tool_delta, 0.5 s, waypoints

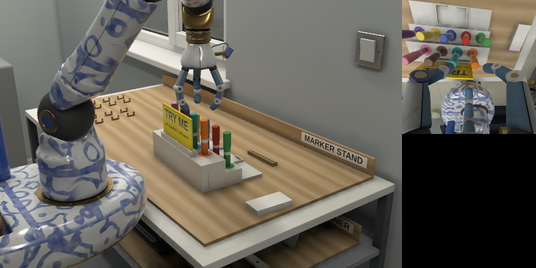R -12 393 1206, -1 100 -4, 9 -4 -100, 61, tips 0 -40 147, 33 19 146, -33 19 147. Base. Camera 612, -1 37 93, 100 2 0

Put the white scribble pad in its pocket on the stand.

R578578531502501479566t500466500i531518500m469518500 B500500500
